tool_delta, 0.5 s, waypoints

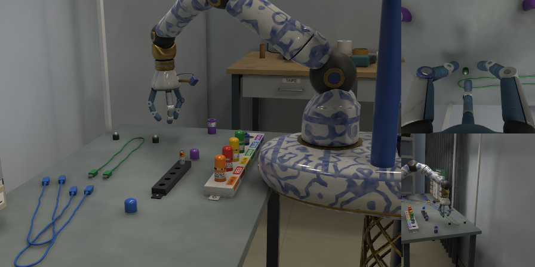R -110 401 1584, 2 100 1, -72 2 -70, 41, tips 0 -28 146, 25 14 147, -25 15 146. Base. Camera 489, -1 28 96, 100 2 0

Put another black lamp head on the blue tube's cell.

R455518544499499499499t500500500i500500500m500500500 B500500500
